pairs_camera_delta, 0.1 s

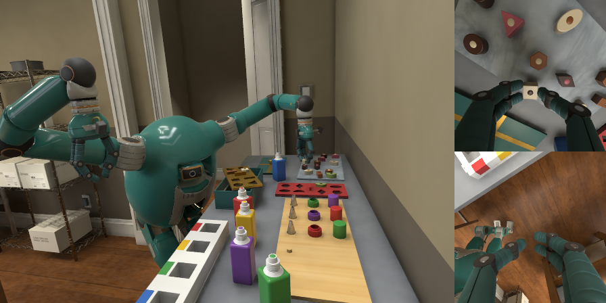R -311 54 662, 9 97 23, -65 23 -72, 12, tips 0 -15 145, 12 14 146, -12 14 147. L 341 30 1184, 9 97 23, 23 20 -95, 21, tips 0 20 145, 12 -19 146, -12 -18 146. Base. Camera 378, -9 -97 -23

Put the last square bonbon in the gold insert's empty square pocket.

R: position x=+0 y=+0 z=+0 grip=-1 thumb thumb_x=+0 thumb_y=+0 thumb_z=+0 index index_x=+0 index_y=+0 index_z=+0 middle middle_x=+0 middle_y=+0 middle_z=+0 | L: position x=-6 y=-41 z=-12 rotation rx=+0.0 ry=+0.8 rz=+0.1 grip=-15 thumb thumb_x=+0 thumb_y=-5 thumb_z=-2 index index_x=+0 index_y=+4 index_z=-1 middle middle_x=+0 middle_y=+4 middle_z=-1 | base forward=+0 left=+0 turn_left=+0.0
